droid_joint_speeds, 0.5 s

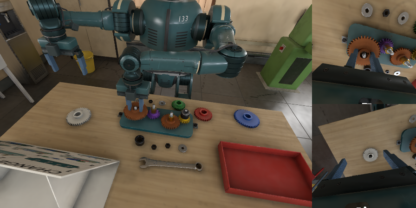R joints 98 76 -77 116 -79 108 -138, 366 -347 182, 0 0 -100, -1 100 0, 110. L joints 90 1 -90 85 -90 90 -97, 414 -81 71, 0 0 -100, 0 100 0, 35. Torso joints 353. Base. Camera 822 56 502, -71 -10 -69, -16 99 3

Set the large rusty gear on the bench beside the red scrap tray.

[0.00, 0.00, 0.00, 0.00, 0.00, 0.00, 0.00, 0.00, 0.10, 0.00, 0.08, -0.02, 0.09, 0.10, 0.00, 0.78, 0.000, 0.000, 0.000, 0.000]
